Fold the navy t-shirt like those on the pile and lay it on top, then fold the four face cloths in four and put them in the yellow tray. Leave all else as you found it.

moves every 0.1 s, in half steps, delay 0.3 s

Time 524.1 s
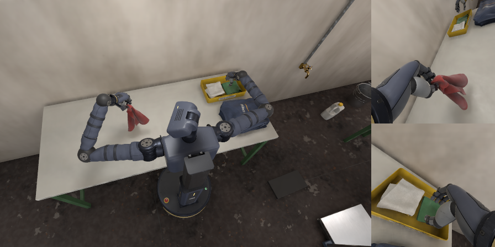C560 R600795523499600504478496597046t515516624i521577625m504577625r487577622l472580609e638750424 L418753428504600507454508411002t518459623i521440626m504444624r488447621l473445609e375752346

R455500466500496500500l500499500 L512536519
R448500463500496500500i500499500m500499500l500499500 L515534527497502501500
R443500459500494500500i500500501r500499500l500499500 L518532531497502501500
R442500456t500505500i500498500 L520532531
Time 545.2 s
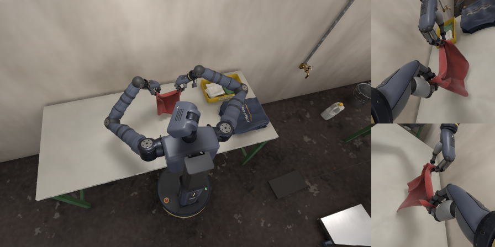C560 R502766475498600502400498509003t518541622i521559625m504559624r487556622l472557609e601743459 L459766465501600502431502428001t516459622i522440626m504444624r488447621l473445609e394766404

R509504478501472498500 L508502473499522502500
R509504478499474497500 L506502472497522501500
R509502478499474497500 L508502473498522499500
R507502481500476500500 L507502475500520500500t500489496
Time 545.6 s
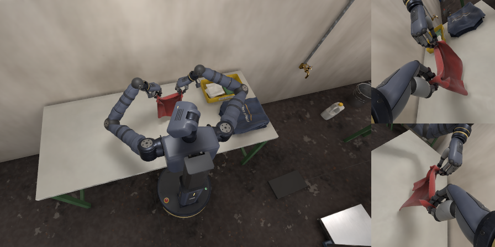C560 R504767470499600501401499488003t519541622i521559625m504559624r487556622l472557609e601744459 L460767459501600502420502440001t517459622i521440626m504444624r488447621l473445609e394768403

R508502484500478500500 L506502479499518502500
R508502486499482497500 L505502482497514501500
R504502489499488497500 L504502489498510499500
L502502494
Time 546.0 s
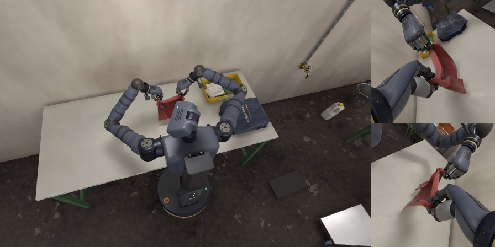C560 R506768465499600501405499470003t519541622i521559625m504560624r487556622l472557609e601746460 L462768453501600501411501454001t517459622i521440626m504444624r488447621l473445609e393769403

R501500498 L501500498500502500500
R502500501500500500500
hold
hold
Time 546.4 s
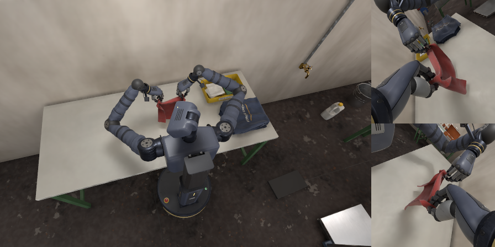C560 R507768464500600500407500463003t519541622i521559625m504560624r487556622l472557609e600747460 L463768451501600500409501459001t517459623i521440626m504444624r488447621l473445609e394769403

hold
hold
hold
hold
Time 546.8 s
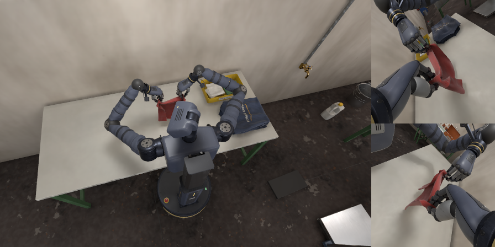C560 R507768464500600500407500463003t519541622i521559625m504560624r487556622l472557609e600747460 L463768451500600500409500459001t517459623i521440626m504444624r488447621l473445609e394769403

hold
hold
hold
hold
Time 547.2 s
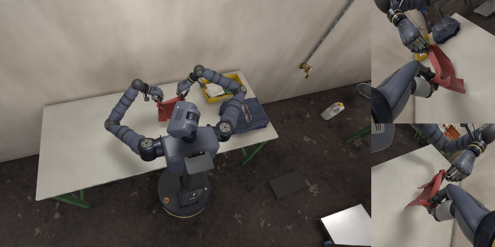C560 R507768464500600500407500463003t519541622i521559625m504560624r487556622l472557609e600747460 L463768451500600500409500459001t517459623i521440626m504444624r488447621l473445609e394769403

hold
hold
hold
hold
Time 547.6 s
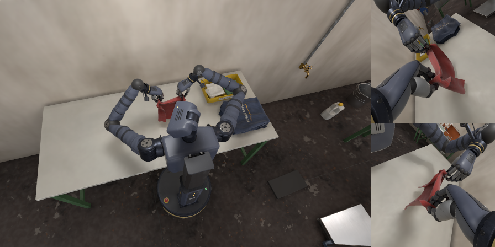C560 R507768464500600500407500463003t519541622i521559625m504560624r487556622l472557609e600747460 L463768451500600500409501459001t517459623i521440626m504444624r488447621l473445609e394769403

hold
hold
hold
hold
hold
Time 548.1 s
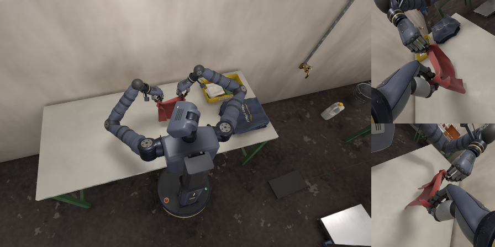C560 R507768464500600500407500463003t519541622i521559625m504560624r487556622l472557609e600747460 L463768451500600500409501459001t517459623i521440626m504444624r488447621l473445609e394769403

hold
hold
R499506502 L499508502
R498516506500502500500 L498516506
R496526511500504500500 L496526509
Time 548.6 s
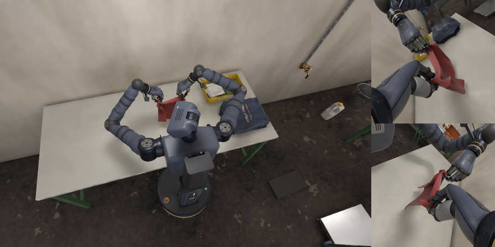C560 R507768464500600500407500463003t519541622i521559625m504560624r487556622l472557609e600747460 L463768451500600500409501459001t517459623i521440626m504444624r488447621l473445609e394769403

R497532514500504500500 L495532513
R497538518500504500500 L495538518499500502500
R495540524500506500500e503512499 L494540521
R492540527 L493540525
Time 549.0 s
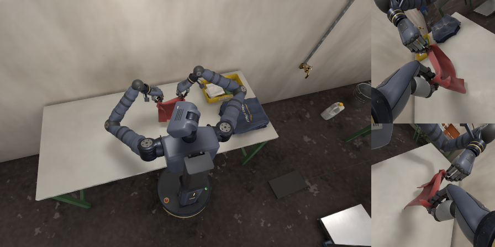C560 R506771465500600500407500464003t519541622i521559625m504560624r487556622l472557609e600749460 L462771452500600500409501459001t517459623i521440626m504444624r488447621l473445609e394771402

R491536529 L491536529
R491536529 L491536531
R492536531 L491536531
R492534531 L491534531
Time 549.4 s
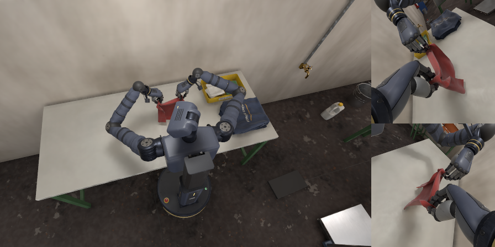C560 R505780470500600500405500467003t519541622i521559625m504560624r487556622l472557609e600752460 L461780457500600500409500459001t517459623i521440626m504444624r488447621l473445609e394775401

R492534531 L491534531
R491536531 L491534531
R491536531 L491536531
R492536531 L491536531
